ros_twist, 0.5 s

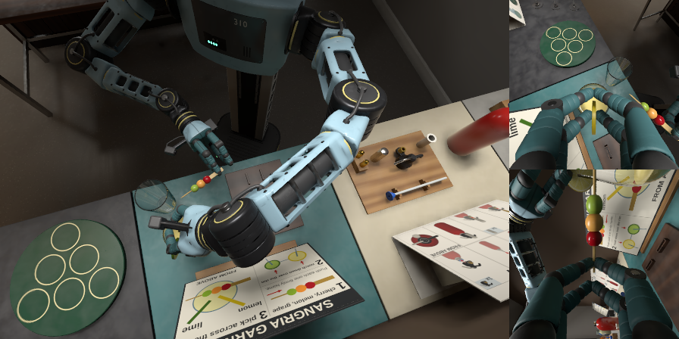R 448 113 231, 51 86 -1, 0 0 -100, 0, tips 18 -6 130, 19 6 130, -19 2 128, -19 -8 129. L 625 96 289, 13 -56 -82, -98 -22 0, 0, tips 19 6 130, 19 -7 130, -19 -9 131, -19 9 131. Camera 620 229 795, -32 -7 -95, -34 94 5

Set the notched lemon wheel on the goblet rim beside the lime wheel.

right_twist: {linear: {x: 0.000, y: 0.000, z: 0.000}, angular: {x: 0.00, y: 0.00, z: 0.00}}
right_gripper: {position: 0.000}
right_thumb: {thumb_x: 0.000, thumb_y: 0.000, thumb_z: 0.000}
right_index: {index_x: 0.000, index_y: 0.000, index_z: 0.000}
right_middle: {middle_x: 0.000, middle_y: 0.000, middle_z: 0.000}
right_ring: {ring_x: 0.000, ring_y: 0.000, ring_z: 0.000}
left_twist: {linear: {x: -0.003, y: 0.008, z: -0.042}, angular: {x: 0.00, y: 0.00, z: 0.00}}
left_gripper: {position: 0.000}
left_thumb: {thumb_x: 0.000, thumb_y: 0.000, thumb_z: 0.000}
left_index: {index_x: 0.000, index_y: 0.000, index_z: 0.000}
left_middle: {middle_x: 0.000, middle_y: 0.000, middle_z: 0.000}
left_ring: {ring_x: 0.000, ring_y: 0.000, ring_z: 0.000}
